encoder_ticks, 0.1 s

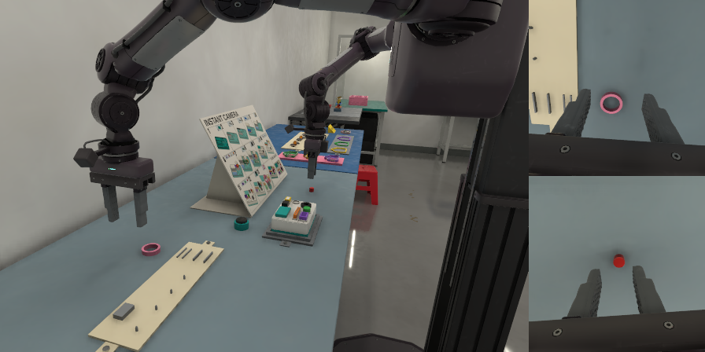R joints 91 68 -125 122 -60 -17 -41, 328 -280 67, 0 0 -100, 0 -100 0, 34. L joints 94 29 -124 59 -62 19 33, 604 287 108, 0 0 -100, 100 0 0, 56. Torso joints 750. Base. Camera 178 774 391, 27 -91 -31, -95 -30 3
3078,2820,629,3437,1367,1851,1587,34,3112,2379,634,2716,1337,2264,2427,56,750,0,0,2048

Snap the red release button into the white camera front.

3037,2823,658,3424,1373,1838,1572,34,3112,2380,634,2717,1338,2263,2427,56,751,0,0,2048
